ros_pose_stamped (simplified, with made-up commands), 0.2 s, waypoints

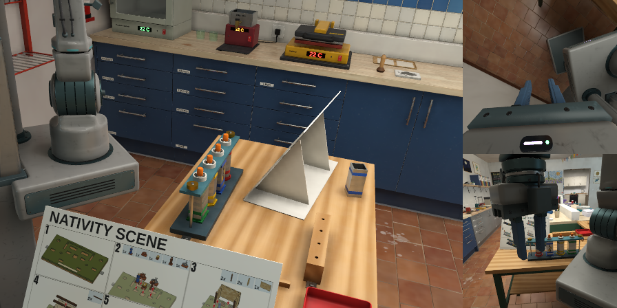R 152 338 343, 0 0 -100, -23 -97 0, 34. Base. Camera -248 -1070 714, 54 71 -45, 82 -57 8
pose: {position: {x: 0.1517, y: 0.3379, z: 0.3429}, orientation: {x: 0.993, y: -0.118, z: -0.001, w: 0.001}}
gripper: {position: 0.0344}
base: {forward: 0.0000, left: 0.0000, turn_left: 0.000}

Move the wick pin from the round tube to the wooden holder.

pose: {position: {x: 0.2456, y: 0.2963, z: 0.3167}, orientation: {x: 0.984, y: -0.181, z: 0.002, w: 0.000}}
base: {forward: -0.0001, left: 0.0000, turn_left: -0.001}
